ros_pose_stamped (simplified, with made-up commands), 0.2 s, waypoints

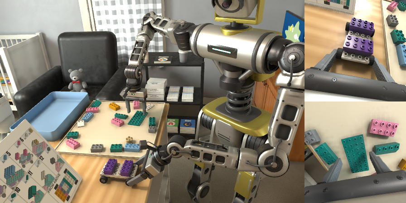R 203 -416 61, 0 0 -100, 54 -84 0, 72. L 436 -107 22, 51 -57 -65, -75 -66 0, 89. Base. Camera 787 502 686, -53 -71 -47, -78 62 -6
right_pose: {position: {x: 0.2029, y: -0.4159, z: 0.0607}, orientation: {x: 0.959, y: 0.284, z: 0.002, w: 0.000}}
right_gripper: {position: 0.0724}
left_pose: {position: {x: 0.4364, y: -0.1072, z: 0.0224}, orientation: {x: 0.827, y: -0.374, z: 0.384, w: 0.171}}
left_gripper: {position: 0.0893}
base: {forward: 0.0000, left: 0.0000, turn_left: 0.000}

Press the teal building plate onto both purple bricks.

right_pose: {position: {x: 0.1930, y: -0.4245, z: 0.0599}, orientation: {x: 0.959, y: 0.283, z: 0.000, w: 0.000}}
left_pose: {position: {x: 0.4366, y: -0.1074, z: 0.0223}, orientation: {x: 0.827, y: -0.375, z: 0.383, w: 0.171}}
left_gripper: {position: 0.0700}
